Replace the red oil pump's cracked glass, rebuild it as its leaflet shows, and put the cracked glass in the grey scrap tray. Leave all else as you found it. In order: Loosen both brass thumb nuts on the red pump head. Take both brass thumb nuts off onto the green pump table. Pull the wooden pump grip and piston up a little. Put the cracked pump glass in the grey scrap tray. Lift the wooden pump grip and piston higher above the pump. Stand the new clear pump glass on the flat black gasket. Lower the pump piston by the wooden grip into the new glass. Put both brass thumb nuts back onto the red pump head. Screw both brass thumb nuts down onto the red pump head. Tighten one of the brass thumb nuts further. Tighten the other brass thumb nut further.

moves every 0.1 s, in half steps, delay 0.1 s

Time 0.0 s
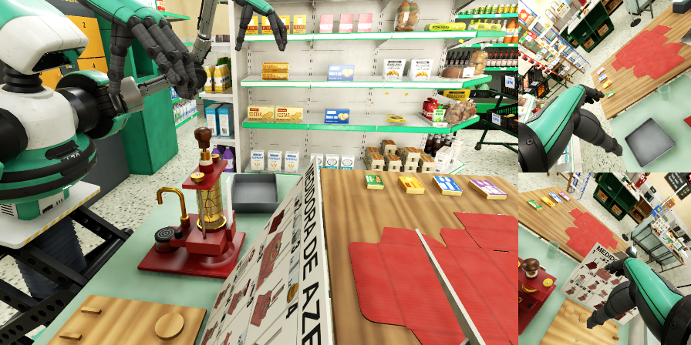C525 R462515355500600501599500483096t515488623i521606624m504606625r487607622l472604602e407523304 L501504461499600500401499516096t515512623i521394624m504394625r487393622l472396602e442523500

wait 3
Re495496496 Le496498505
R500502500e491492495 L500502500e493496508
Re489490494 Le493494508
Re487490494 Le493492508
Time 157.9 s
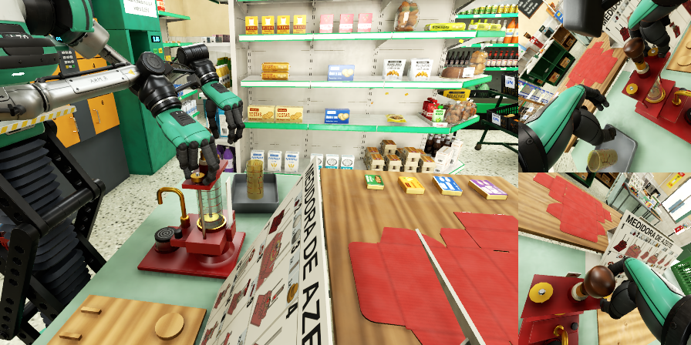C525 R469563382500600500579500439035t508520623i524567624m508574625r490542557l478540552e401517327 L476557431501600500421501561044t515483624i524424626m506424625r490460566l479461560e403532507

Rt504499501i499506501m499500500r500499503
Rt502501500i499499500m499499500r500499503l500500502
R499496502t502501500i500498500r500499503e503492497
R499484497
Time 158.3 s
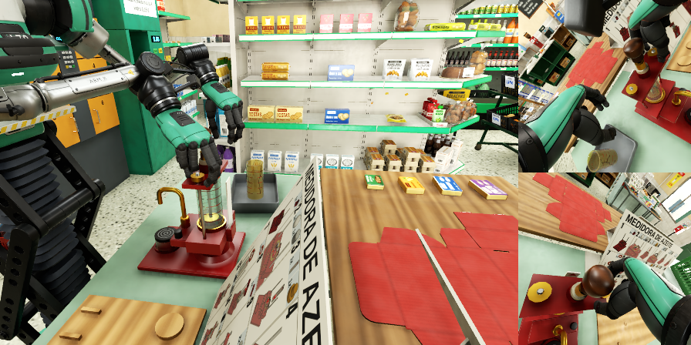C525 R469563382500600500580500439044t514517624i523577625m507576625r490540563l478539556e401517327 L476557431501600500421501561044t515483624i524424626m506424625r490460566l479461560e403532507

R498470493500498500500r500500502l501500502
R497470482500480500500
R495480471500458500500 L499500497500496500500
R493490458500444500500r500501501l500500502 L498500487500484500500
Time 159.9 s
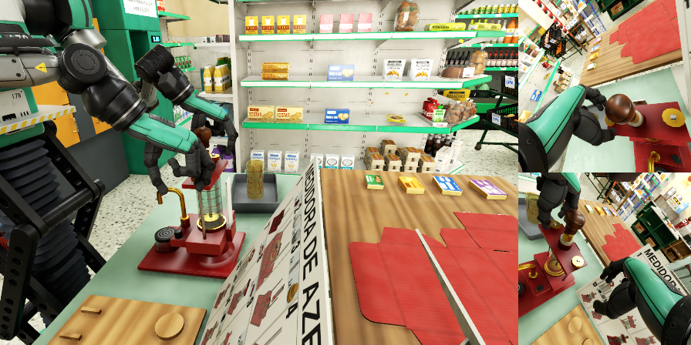C525 R466557361501600501595499532044t515517624i524576625m506577625r490540566l478539560e378502298 L473561411500600500405500468044t515483624i524424626m506424625r490460566l479461560e407542472

hold
R498498499
hold
hold
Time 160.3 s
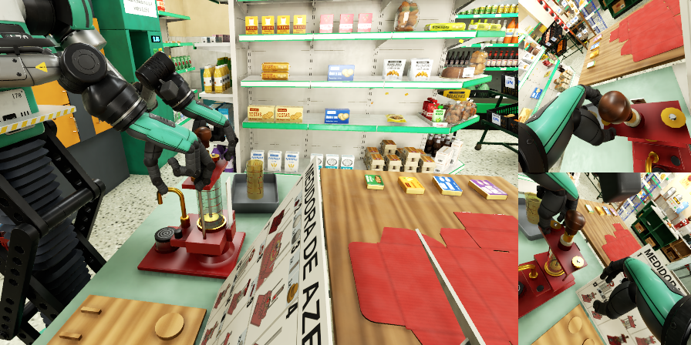C525 R466557361500600501595499532044t515517624i524576625m506577625r490540566l478539560e378502298 L473563411500600500405500468044t515483625i524424626m506424625r490460566l479461560e406542472

L500500500500508500500
L500500500500516500500
L500500500501518498500
L500500500501516498500t500497500i500504500m500503500
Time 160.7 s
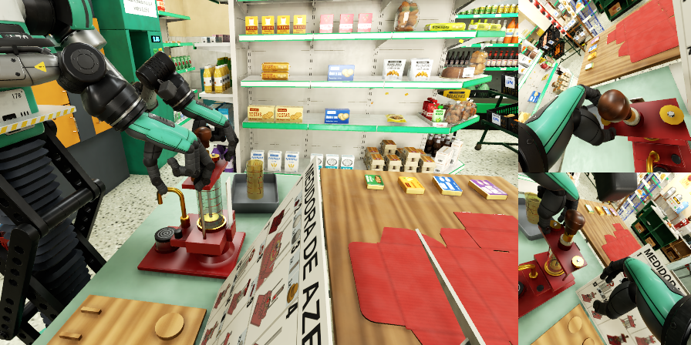C525 R466557361500600501595499532044t515517624i524576625m506577625r490540566l478539560e378502298 L473563411500600500403500475044t515483625i524424626m506424625r490460566l479461560e406542474

L500500500500510500500t500491500i500509500m500509500
Lt500488500i500513500m500512500
Lt500488500i500513500m500512500
Lt500497500i500506500m500506500
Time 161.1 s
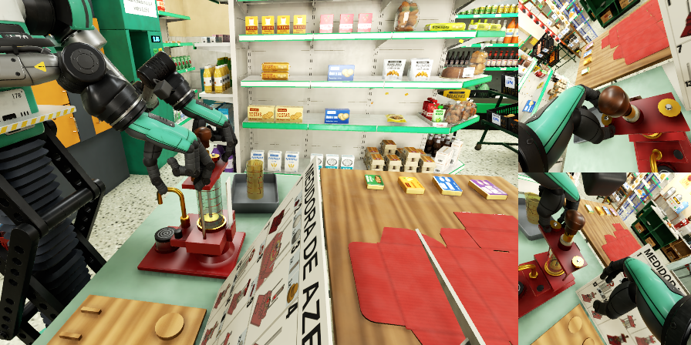C525 R465557361500600501595499532044t515517624i524576625m506577625r490540566l478539560e378502298 L473563410500600500402500481026t515476625i524434626m506434626r490460566l479461560e406542476

Lt501488496i499503498m500503498r500500499l500500499
Lt503470488i498511494m499509494r500500497l500500497
Lt506454476i497520490m499517489l501500497
Lt506454475i497521491m499518490r500500497
